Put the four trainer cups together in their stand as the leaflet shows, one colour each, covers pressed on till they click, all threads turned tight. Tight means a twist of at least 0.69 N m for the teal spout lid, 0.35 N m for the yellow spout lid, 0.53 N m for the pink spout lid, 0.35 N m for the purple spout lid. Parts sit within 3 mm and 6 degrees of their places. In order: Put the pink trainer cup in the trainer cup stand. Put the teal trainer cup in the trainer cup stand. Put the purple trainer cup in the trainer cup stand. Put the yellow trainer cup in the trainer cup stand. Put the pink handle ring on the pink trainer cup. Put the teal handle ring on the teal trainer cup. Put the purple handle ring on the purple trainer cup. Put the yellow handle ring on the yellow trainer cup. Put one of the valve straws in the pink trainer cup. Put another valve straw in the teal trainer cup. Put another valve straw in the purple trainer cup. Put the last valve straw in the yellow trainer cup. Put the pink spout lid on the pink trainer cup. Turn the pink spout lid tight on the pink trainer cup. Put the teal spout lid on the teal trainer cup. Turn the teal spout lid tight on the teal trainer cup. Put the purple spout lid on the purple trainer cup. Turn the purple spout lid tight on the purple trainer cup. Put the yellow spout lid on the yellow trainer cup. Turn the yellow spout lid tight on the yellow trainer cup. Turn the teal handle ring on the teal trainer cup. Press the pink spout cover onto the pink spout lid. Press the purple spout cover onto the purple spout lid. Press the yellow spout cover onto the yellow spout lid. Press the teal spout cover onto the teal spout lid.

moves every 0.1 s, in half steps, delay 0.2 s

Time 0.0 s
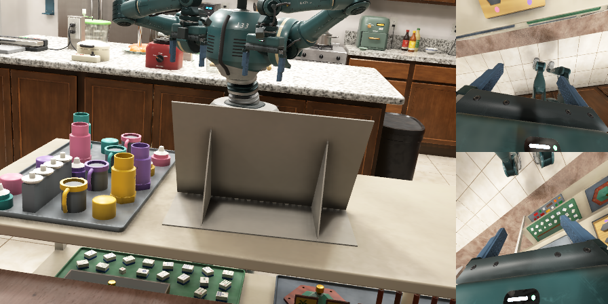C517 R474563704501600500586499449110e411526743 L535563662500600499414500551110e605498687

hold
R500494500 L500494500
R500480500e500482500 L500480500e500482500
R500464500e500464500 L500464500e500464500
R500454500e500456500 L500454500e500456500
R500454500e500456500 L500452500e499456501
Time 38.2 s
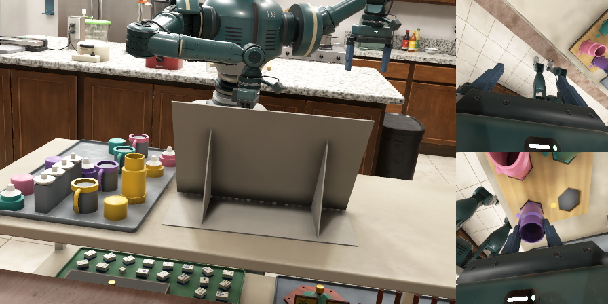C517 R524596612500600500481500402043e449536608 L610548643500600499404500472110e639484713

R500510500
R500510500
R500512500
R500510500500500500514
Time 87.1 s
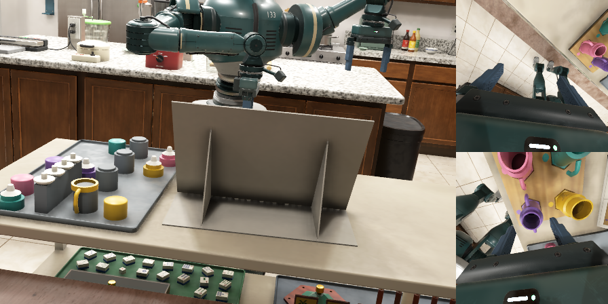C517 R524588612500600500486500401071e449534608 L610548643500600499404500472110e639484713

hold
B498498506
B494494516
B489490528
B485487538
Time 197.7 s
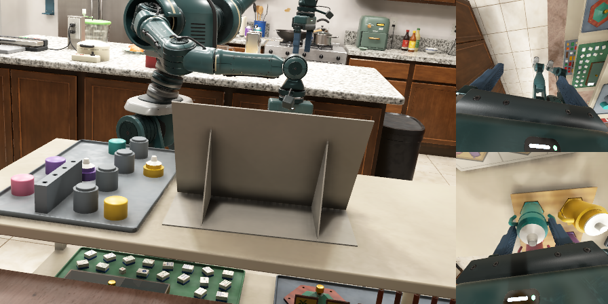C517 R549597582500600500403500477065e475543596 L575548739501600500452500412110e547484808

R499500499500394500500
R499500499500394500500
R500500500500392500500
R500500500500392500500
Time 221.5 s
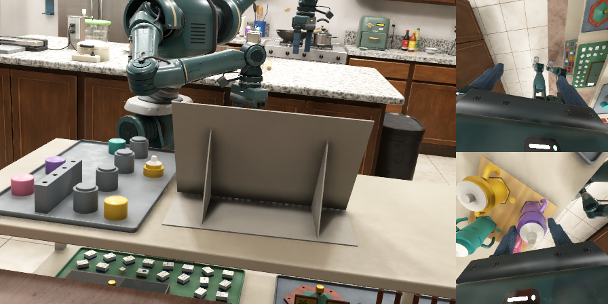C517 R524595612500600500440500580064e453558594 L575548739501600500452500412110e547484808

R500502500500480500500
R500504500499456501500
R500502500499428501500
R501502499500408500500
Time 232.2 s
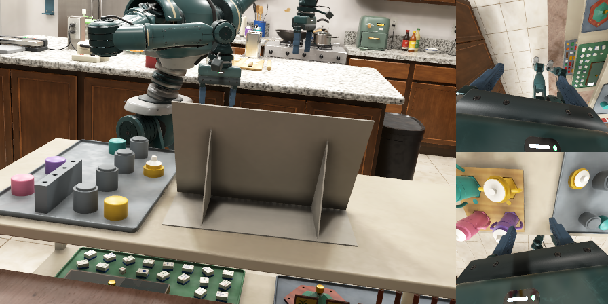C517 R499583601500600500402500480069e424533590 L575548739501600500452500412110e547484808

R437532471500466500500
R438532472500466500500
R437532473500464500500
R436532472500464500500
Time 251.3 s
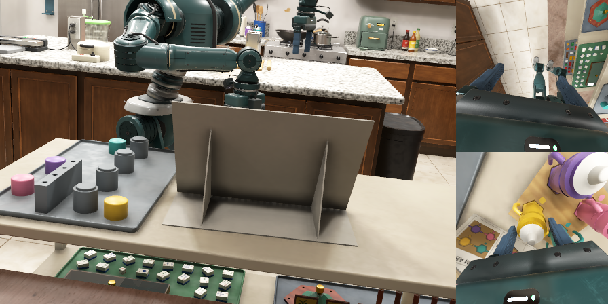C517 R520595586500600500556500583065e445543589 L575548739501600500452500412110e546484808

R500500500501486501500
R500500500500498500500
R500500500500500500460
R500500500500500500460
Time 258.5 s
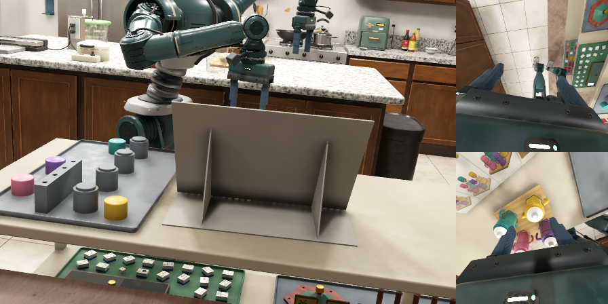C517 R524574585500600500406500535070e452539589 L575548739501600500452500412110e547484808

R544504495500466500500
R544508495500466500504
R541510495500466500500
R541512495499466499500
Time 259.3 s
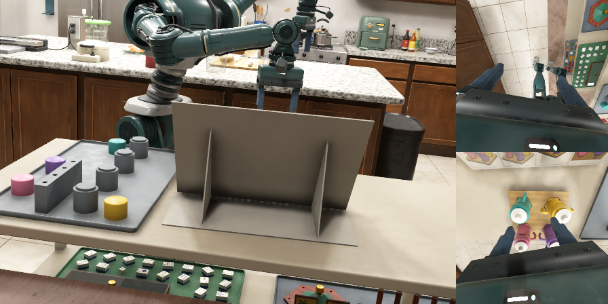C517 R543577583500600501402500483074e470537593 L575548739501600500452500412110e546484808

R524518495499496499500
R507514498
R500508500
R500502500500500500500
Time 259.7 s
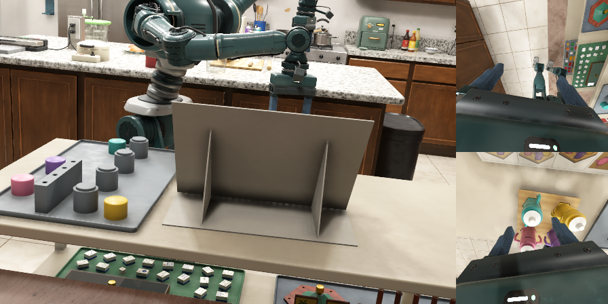C517 R549581582500600500403500477077e476538595 L575548739501600500452500412110e546484808

hold
hold
R500518503500500500497
R499540504
R500552503
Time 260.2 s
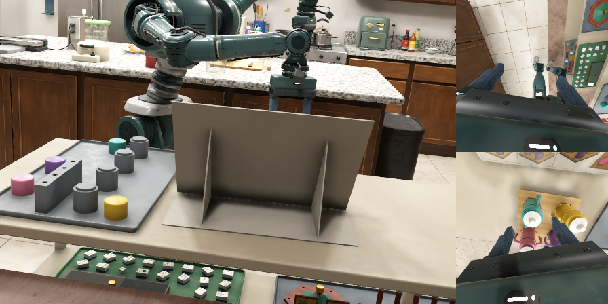C517 R549583582500600500403500477074e476539595 L575548739501600500452500412110e546484808

R500554500
R500554500
R500552500
R500540500500500500497
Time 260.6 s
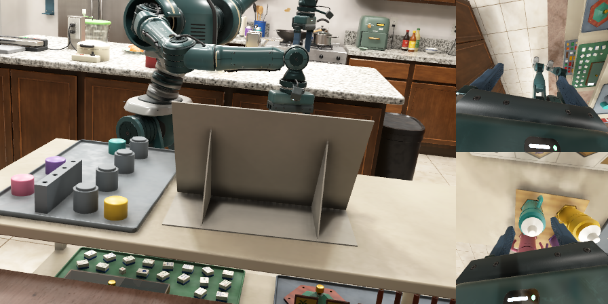C517 R549594582500600500403500477074e475543596 L575548739501600500452500412110e546484808

R500526500
R500512500
R500504500
hold
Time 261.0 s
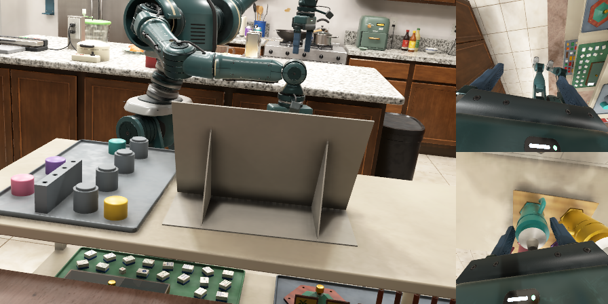C517 R549601582500600500403500477071e475546596 L575548739501600500452500412110e546484808

R500500500500500500484
hold
hold
hold
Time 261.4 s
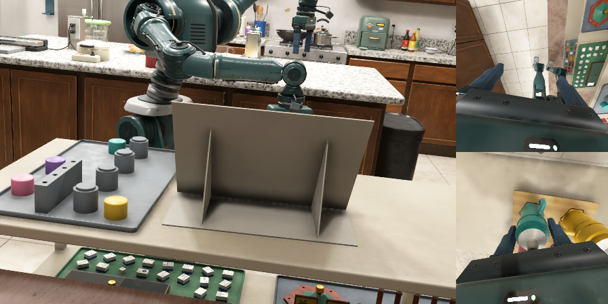C517 R549601582500600500403500477057e475546596 L575548739501600500452500412110e546484808

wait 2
R500498500500510500500
R500498500500524500500
R500500500500534500500
R500500500499542499500
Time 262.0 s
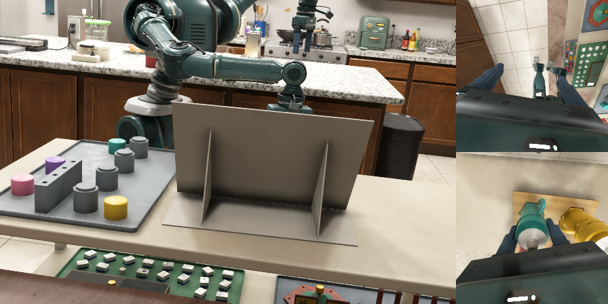C517 R549601582500600500401500486057e475546596 L575548739501600500452500412110e546484808

R500500500499546499500
R500500500500548500500
R500500500500546500500
R501500501500546500500
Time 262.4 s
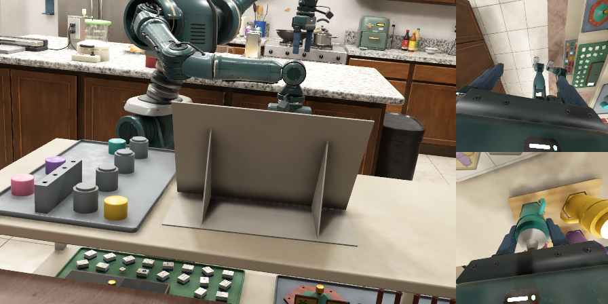C517 R549601582500600500402500520057e475547596 L575548739501600500452500412110e546484808

R500500500500546500500
R500500500500546500500
R500500500500546500500
R500500500500546500500
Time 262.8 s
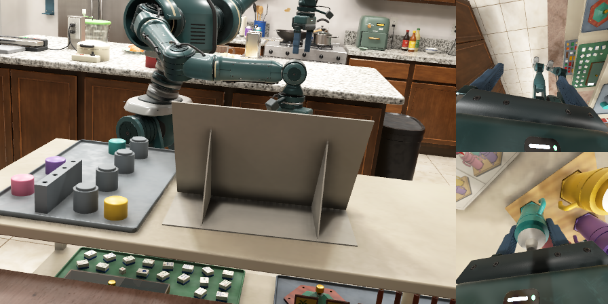C517 R549601582500600500415500553057e475548597 L575548739501600500452500412110e546484808

R500500500500546500500
R500500500500546500500
R500500500499538499500
R500500500499528499500
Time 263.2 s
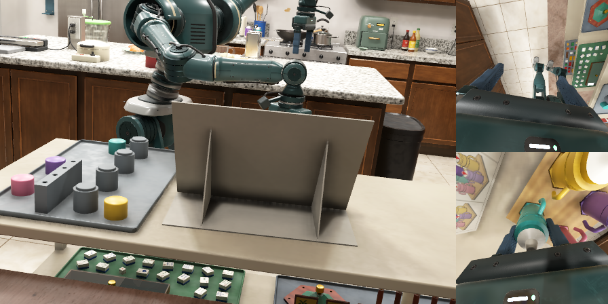C517 R549601582500600500439500579057e476548597 L575548739501600500452500412110e546484808

R500500500500516500500
hold
hold
R499500501500498500515
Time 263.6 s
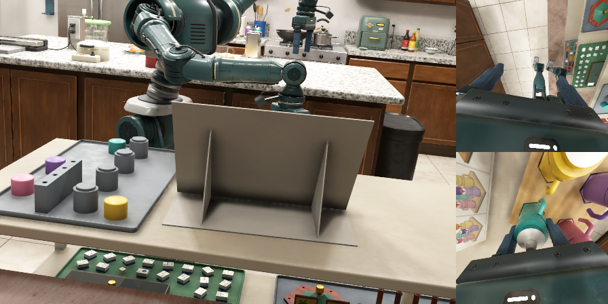C517 R549601582500600500451500587057e475549597 L575548739501600500452500412110e546484808

hold
R499500499
hold
hold
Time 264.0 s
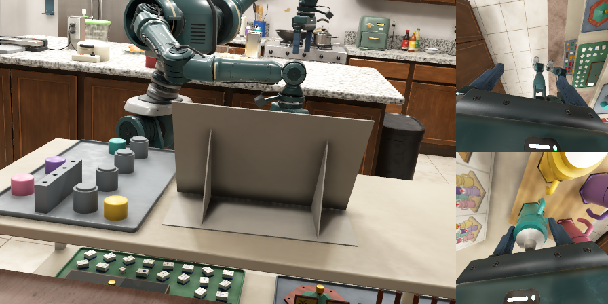C517 R549601582500600500450500587072e475549597 L575548739501600500452500412110e546484808

hold
R500470500
R500440500
R500414500
R497404500
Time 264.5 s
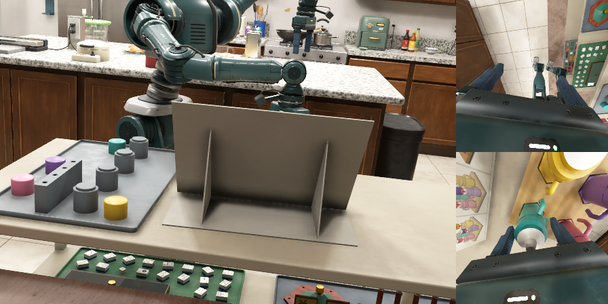C517 R549596582500600500450500587072e475546596 L575548739501600500452500412110e546484808

R483410495
R463430490
R434462482
R410490476
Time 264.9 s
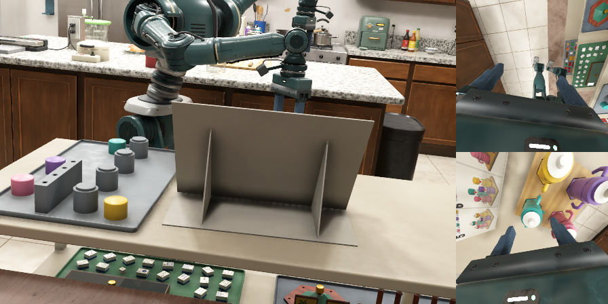C517 R546577581500600500450501587072e473539594 L575548739501600500452500412110e546484808

R400510472
R399518470
R397520472
R399522473
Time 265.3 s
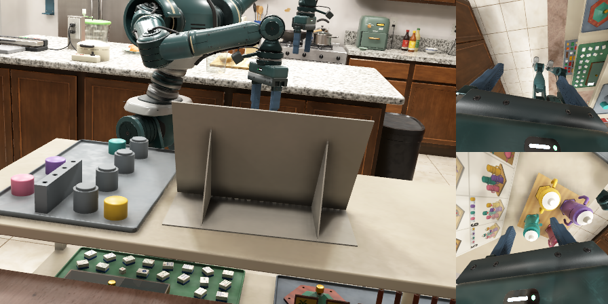C517 R527575576500600499450501587072e452539589 L575548739501600500452500412110e546484808

R399520473
R400520472
R399520470
R399520470
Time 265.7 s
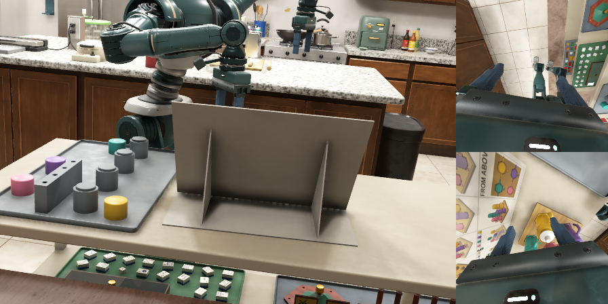C517 R504580570500600499450501587072e429536589 L575548739501600500452500412110e546484808

R399520473
R399520473501500501500
R400518472
R400518472
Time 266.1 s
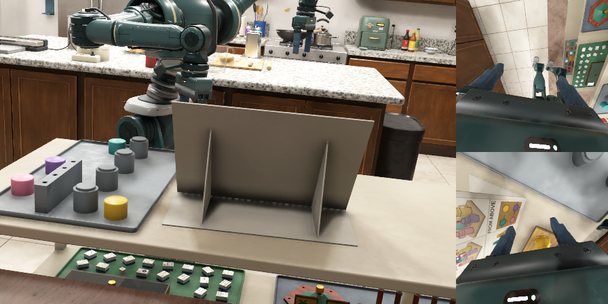C517 R481584563500600499450501587072e411527595 L575548739501600500452500412110e546484808

R399520470
R399520470
R400520472
R399520473500500500497e468478528
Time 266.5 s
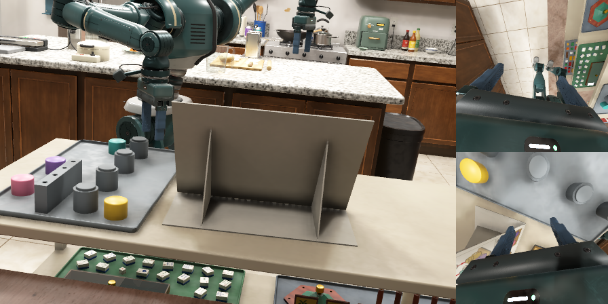C517 R459589556500600500450500587072e399517602 L575548739501600500452500412110e546484808

R397518472
R400518472
R400520472
R400520472
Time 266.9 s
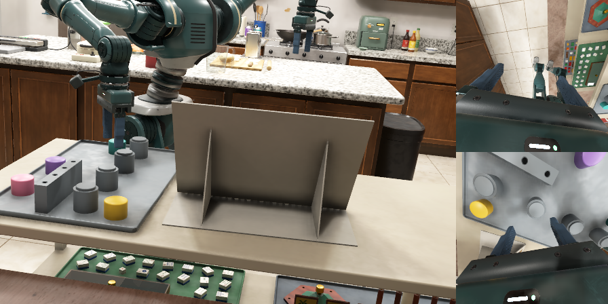C517 R436593550500600500450501587072e394512608 L575548739501600500452500412110e547484808

R400520472
R400520472501500501500
R400520472
R403520471500500500500e501526493
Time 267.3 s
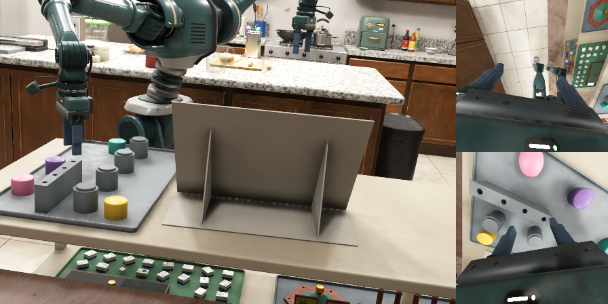C517 R414598544500600500450500587069e392513609 L575548739501600500452500412110e547484808

R420518477
R442516483
R470516491
R491514497
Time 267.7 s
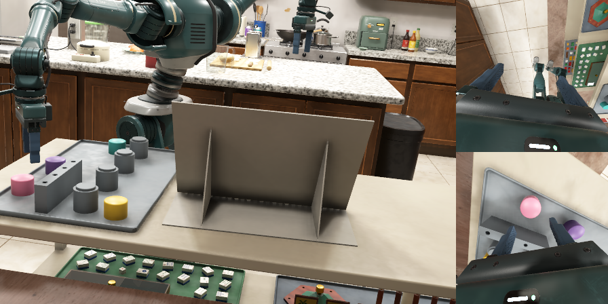C517 R395602538500600500450500587069e393518607 L575548739501600500452500412110e546484808

R500510500
hold
hold
hold
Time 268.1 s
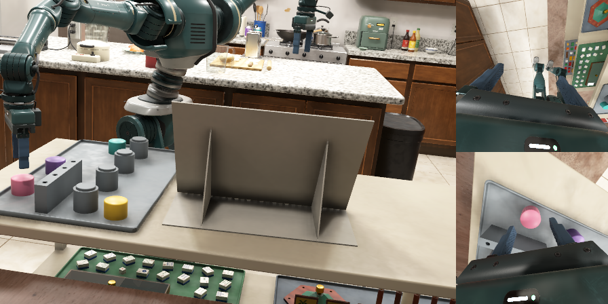C517 R392604537500600500450500587069e394519606 L575548739501600500452500412110e547484808

R501520499
R504542496
R504556496
R501556499
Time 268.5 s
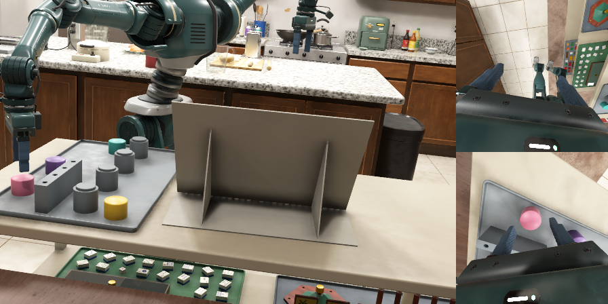C517 R393609537500600500450500587069e396521604 L575548739501600500452500412110e547484808

R500542500
R500526500
R500514500
hold
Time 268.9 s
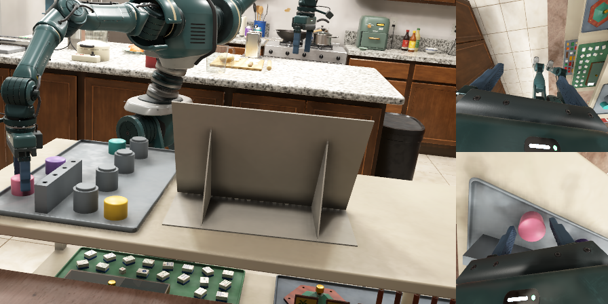C517 R393619537500600500450500587069e400525601 L575548739501600500452500412110e547484808

hold
R500500500500500500460
R500500500500500500460
R500500500500500500460
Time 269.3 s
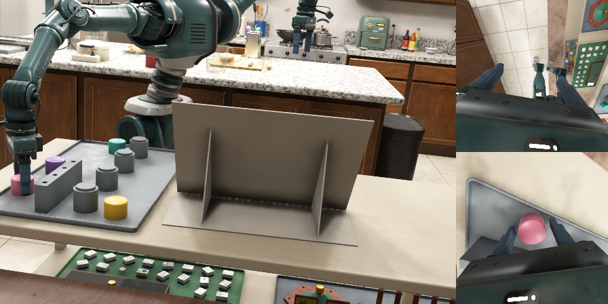C517 R393619537500600500450500587063e400525601 L575548739501600500452500412110e547484808

R501500501500500500460
R500500500500500500490
R500500500500500500490
R500500500500500500490
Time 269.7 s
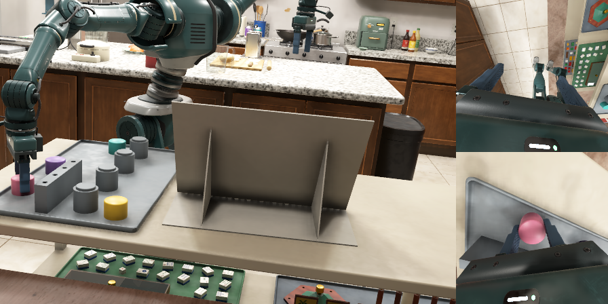C517 R393619537500600500450500587047e400525601 L575548739501600500452500412110e547484808

R500500500500500500490
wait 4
R500474500
R503446500
R509422505
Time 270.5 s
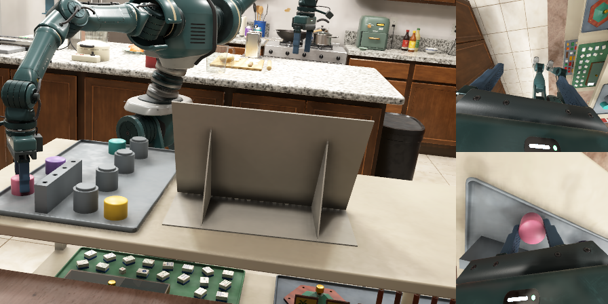C517 R393617537500600500450500587046e399524602 L575548739501600500452500412110e547484808

R520412511e464462532
R546422521500498500500e467464532
R573444531501494499500
R587464539501488499500
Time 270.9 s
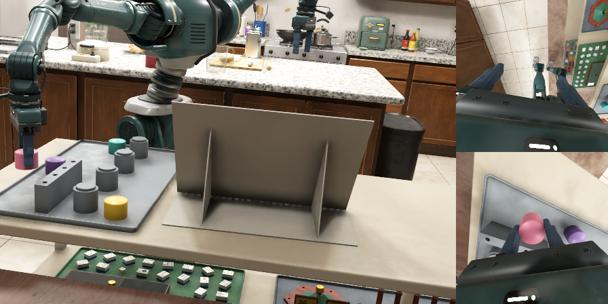C517 R398600539500600499450500586046e392516609 L575548739501600500452500412110e547484808

R595478543501484499500
R597484543500480500500
R595484543500476500500
R595482543501474499500e503500497
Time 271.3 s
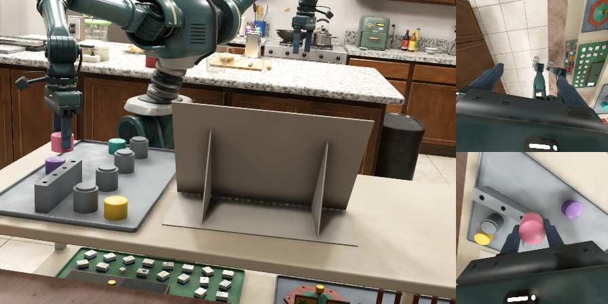C517 R419593548500600499440500580046e390510612 L575548739501600500452500412110e546484808

R596482541501472499500e505508491
R596484541501472499500e511512486
R597484543500472500500
R595484543500472500500
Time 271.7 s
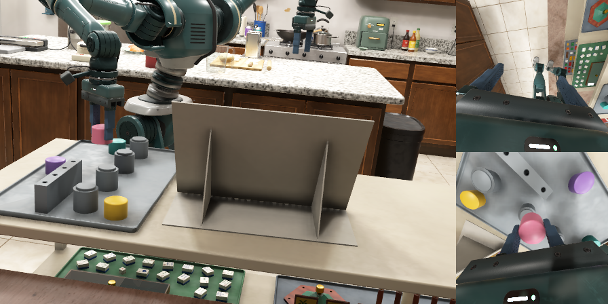C517 R440589558500600500424500565046e392510610 L575548739501600500452500412110e546484808

R595482543501472499500
R595482543501472499500
R595484543500472500500
R596484541500472500500
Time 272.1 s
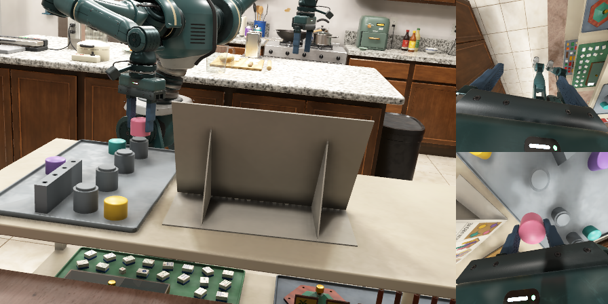C517 R461585567500600500412500547046e397515604 L575548739501600500452500412110e546484808

R596484541500472500500
R596482541500472500500
R596482541500472500500
R596482541501472499500
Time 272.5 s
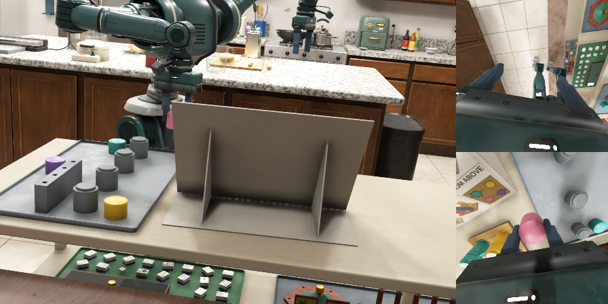C517 R483581577500600500404500527046e409526596 L575548739501600500452500412110e546484808

R596484541501472499500e593544472
R595484543500472500500e597538479
R595482543500472500500e604532486
R595484543500472500500
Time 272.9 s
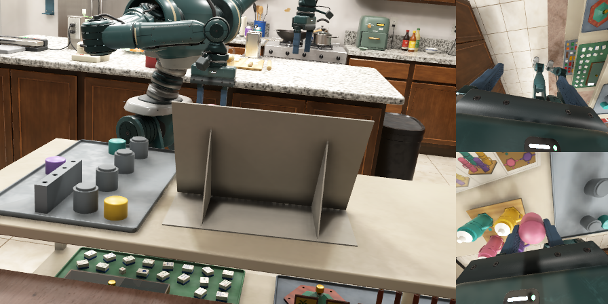C517 R504577586500600500400500505046e430536589 L575548739501600500452500412110e546484808

R596482541499472499500e605514500
R596484541499476499500e596488503
R595482543500480500500e592472507
R595482543501484499500e594470514
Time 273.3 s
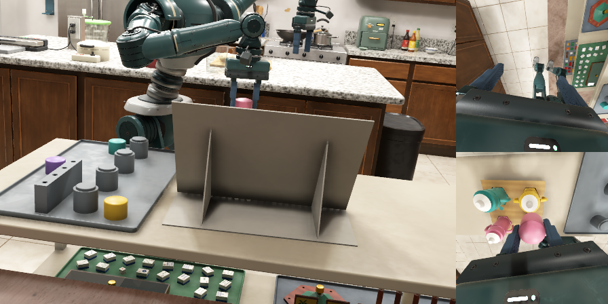C517 R525574596500600500401500485046e453539589 L575548739501600500452500412110e547484808

R595486543501488499500e590474522
R589500537499492499500e586492529
R577516535499496499500e573506531
R550538523e542510520
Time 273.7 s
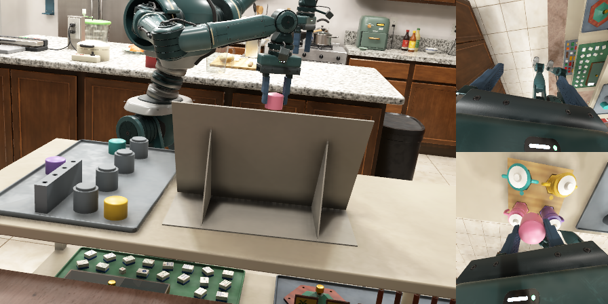C517 R546571605499600500403499475046e474534594 L575548739501600500452500412110e547484808

R521548509e516518509
R504540501
R500524500
hold
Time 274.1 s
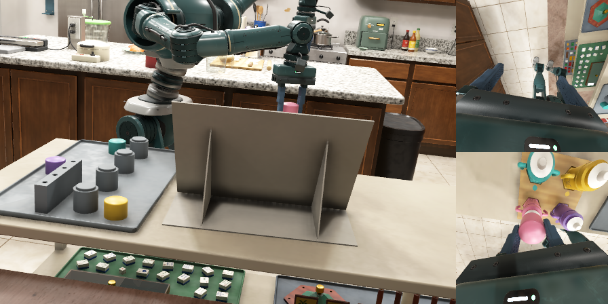C517 R553580608500600500403500475046e479537597 L575548739501600500452500412110e546484808

R500502500
hold
hold
R499502501
R499506501
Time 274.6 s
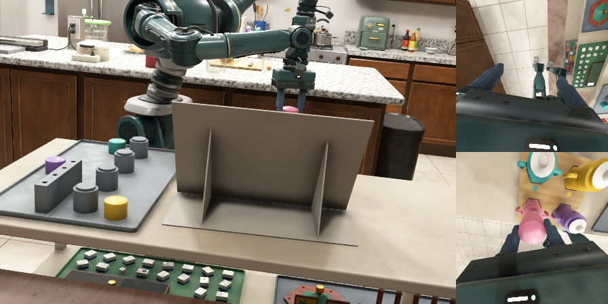C517 R553581608500600500403500475048e479538597 L575548739501600500452500412110e547484808

R499508501
R499510501
R500512500
R500510500
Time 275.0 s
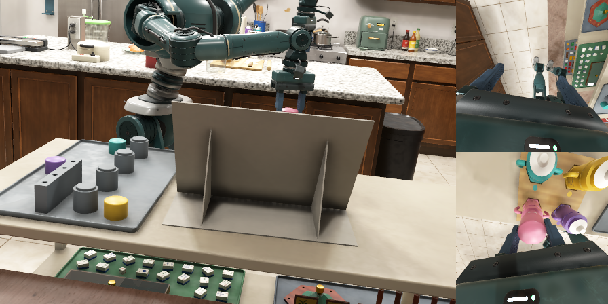C517 R553582608500600500403500475049e479538597 L575548739501600500452500412110e547484808

R500510500
R500510500
R500510500
R500512500
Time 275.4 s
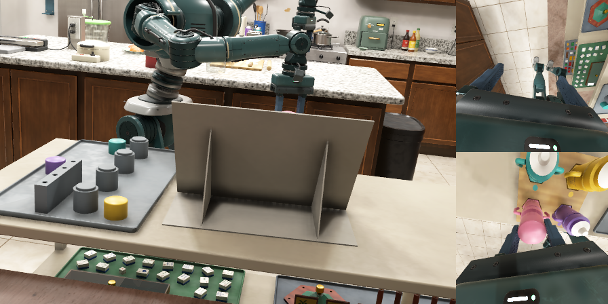C517 R553585608500600500403500475049e479539597 L575548739501600500452500412110e547484808

R500512500
R500510500
R500510500
R500510500
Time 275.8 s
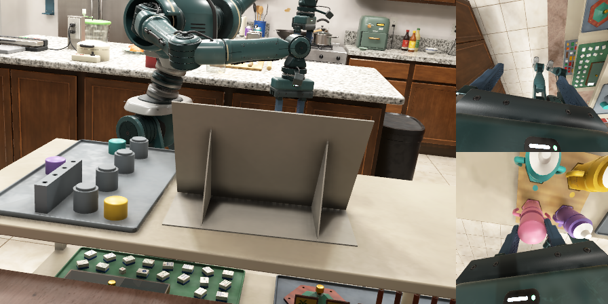C517 R553587609500600500403500475049e479540597 L575548739501600500452500412110e547484808

R500510500
R500510500
R500514500
R500518500
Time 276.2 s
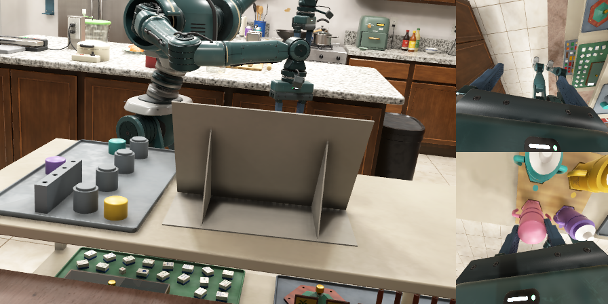C517 R553589608500600500403500475049e478541597 L575548739501600500452500412110e547484808

R500524500
R500528500
R500530500
R500536500
